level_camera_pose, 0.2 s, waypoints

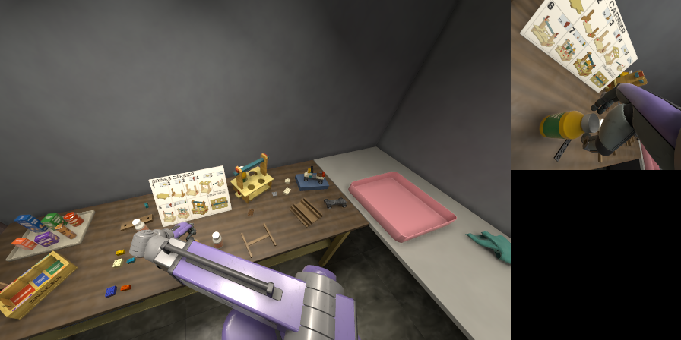R -290 736 352, 34 94 -3, 11 -1 99, 45, tips 15 16 122, 23 75 123, 6 78 122, -8 31 78, -18 32 70. Base. Camera 897, 0 67 74, 100 0 0
R428684338534594497511499599045t500500500i500500500m500500500r500500500l500500500 B500500500

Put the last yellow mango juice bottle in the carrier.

R428685338534594497511499599041t500502500i500499500m500496500r500500499
